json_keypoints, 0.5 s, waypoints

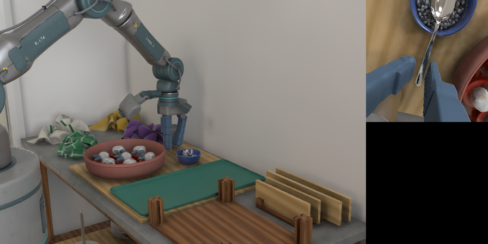R 610 270 49, -4 -5 -100, -97 -25 5, 19. Base. Camera 49 -1374 622, 33 90 -28, 93 -36 -4
{"arm": {"points": [615.3, 276.0, 168.7, 629.1, 274.9, 47.9, 591.9, 265.1, 49.9]}, "base": [0.0, 0.0, 0.000]}

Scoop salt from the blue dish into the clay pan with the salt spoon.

{"arm": {"points": [617.4, 275.6, 156.1, 622.4, 272.1, 35.9, 603.1, 267.0, 36.9]}, "base": [0.0, 0.2, 0.000]}
